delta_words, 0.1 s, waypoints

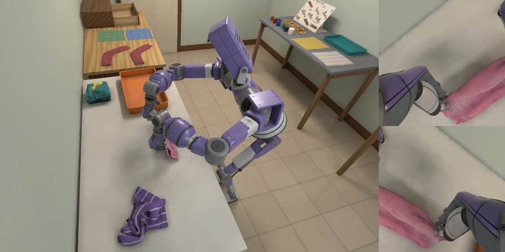R -150 931 957, 48 86 15, -83 50 -24, 0, tips 15 35 125, 21 49 125, 4 49 125, -13 47 122. L -90 932 758, 48 87 14, 83 -50 24, 0, tips 16 -35 125, 22 -49 125, 8 -50 126, -12 -47 122. Base. Camera 1034, 4 71 70, 100 -5 0

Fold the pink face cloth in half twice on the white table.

R left 5 down 3 near 3 tipleft 1t504535483i497479490m501491495r500500500 L left 6 down 2 near 4 tipleft 1t503465484i496521489m496511494r500499500 B500500500
